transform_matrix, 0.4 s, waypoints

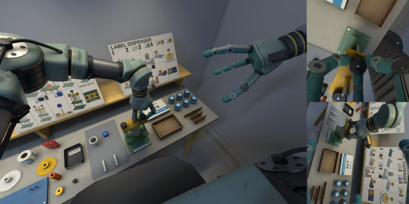R 338 -329 1272, 38 71 -60, 90 -15 40, 142, tips 0 -82 147, 71 41 147, -71 41 147. L 445 -99 1024, 0 0 -100, -42 -91 0, 28, tips 0 22 146, 19 -11 146, -19 -10 146. Base. Camera 100 -31 1499, 64 -23 -74, -34 -94 0
right matrix: -0.193 0.905 0.380 0.338 0.691 -0.150 0.707 -0.329 0.697 0.399 -0.596 1.272; gripper: 0.142; thumb: 0.000 -0.082 0.147; index: 0.071 0.041 0.147; middle: -0.071 0.041 0.147
left matrix: 0.908 -0.419 -0.002 0.445 -0.419 -0.908 0.001 -0.099 -0.003 0.000 -1.000 1.024; gripper: 0.028; thumb: 0.000 0.022 0.146; index: 0.019 -0.011 0.146; middle: -0.019 -0.010 0.146
base: 0.000 0.000 0.000

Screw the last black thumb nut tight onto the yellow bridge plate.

right matrix: -0.193 0.904 0.381 0.338 0.692 -0.150 0.707 -0.329 0.696 0.400 -0.597 1.272
left matrix: 0.874 0.487 -0.004 0.445 0.487 -0.874 0.000 -0.100 -0.004 -0.002 -1.000 1.023; middle: -0.020 -0.010 0.146
base: 0.000 0.000 0.001
